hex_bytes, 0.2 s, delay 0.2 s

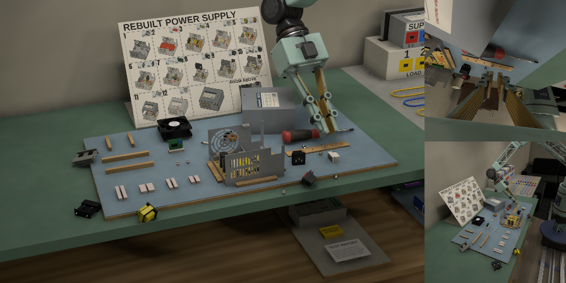R 264 746 1507, 28 71 -64, 91 2 42, 14. Base. Camera 816, -2 46 89, 100 3 0

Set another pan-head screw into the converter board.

7F17F580E6BB97E5CFEB8800800800
